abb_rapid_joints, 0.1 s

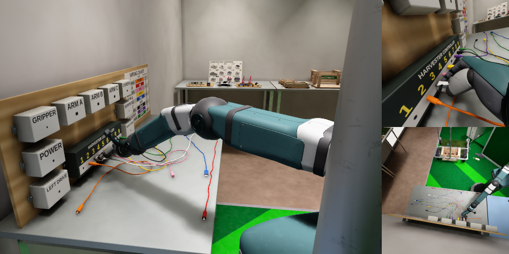R joints -36 79 42 -5 68, 747 540 73, 17 81 -56, 98 -21 0, 3, tips 16 34 124, 16 59 126, 6 45 63. Torso joints 635. Base. Camera -219 334 491, 94 -15 -31, -16 -99 -1
MoveAbsJ [-35.8,78.8,42.2,-4.6,67.9], vmax, fine, tool0;
g_MoveTo 3.0;
Set_thumb [15.9,33.9,124.5];
Set_index [15.8,59.1,126.3];
Set_middle [6.4,44.7,63.1];
Set_torso [634.9];
Set_base [0.0,0.0,0.0];

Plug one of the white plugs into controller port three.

MoveAbsJ [-35.8,78.8,42.1,-4.5,67.9], vmax, fine, tool0;
g_MoveTo 0.0;
Set_thumb [15.9,41.8,122.0];
Set_index [17.3,49.0,123.3];
Set_middle [6.1,44.8,63.5];
Set_base [0.0,0.0,0.1];
